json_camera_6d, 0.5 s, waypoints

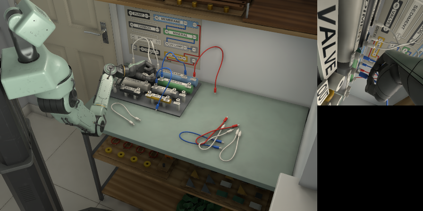R -10 -154 1906, 91 41 -9, 36 -66 66, 0, tips 22 51 130, 24 68 132, 8 54 76, -13 52 68. Base. Camera 1249, -4 -76 -65
{"arm": {"position": [-0.010, -0.154, 1.906], "rotation": [-0.207, 0.632, 0.747, 0.364, -0.658, 0.659], "gripper": 0.000, "thumb": [0.022, 0.051, 0.130], "index": [0.024, 0.068, 0.132], "middle": [0.008, 0.054, 0.076], "ring": [-0.013, 0.052, 0.068]}, "base": [0.000, 0.000, 0.000]}

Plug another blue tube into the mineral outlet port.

{"arm": {"position": [-0.013, -0.151, 1.909], "rotation": [-0.325, 0.536, 0.779, 0.436, -0.646, 0.627], "gripper": 0.000, "thumb": [0.026, 0.076, 0.112], "index": [0.029, 0.044, 0.115], "middle": [0.008, 0.054, 0.076], "ring": [-0.013, 0.052, 0.069]}, "base": [0.000, 0.000, -0.001]}
